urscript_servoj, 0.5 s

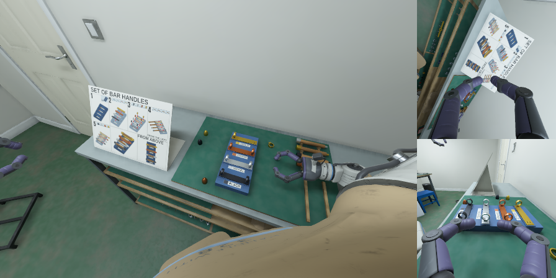R joints 4 82 -93 92 65 39 157, 258 -396 915, 70 68 -20, 70 -72 0, 36, tips 0 -27 130, 0 26 131. L joints 121 71 -108 119 -46 7 -46, 459 268 1133, 55 -50 -67, 77 0 64, 14, tips 0 16 146, 0 -15 147. Torso joints 544. Base. Head -26 49. Camera 83 -38 1411, 59 -29 -75, -44 -90 0
servoj([0.0777, 1.4396, -1.6205, 1.6102, 1.1379, 0.6849, 2.7419]) # right
rq_move(183) # right
set_thumb([0.000, -0.027, 0.130]) # right
set_index([0.000, 0.026, 0.131]) # right
servoj([2.1059, 1.2372, -1.8808, 2.0749, -0.8073, 0.1138, -0.8102]) # left
rq_move(227) # left
set_thumb([0.000, 0.016, 0.146]) # left
set_index([0.000, -0.015, 0.147]) # left
set_torso([0.544])
set_base([0.000, 0.000, 0.0000])
set_head([-0.4519, 0.8500])

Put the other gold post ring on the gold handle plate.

servoj([0.0796, 1.4396, -1.6194, 1.6105, 1.1352, 0.6845, 2.7418]) # right
set_thumb([0.000, -0.026, 0.131]) # right
servoj([2.1044, 1.2345, -1.8814, 2.0720, -0.8063, 0.1137, -0.8105]) # left
set_base([-0.009, -0.009, 0.0000])
set_head([-0.4508, 0.8496])
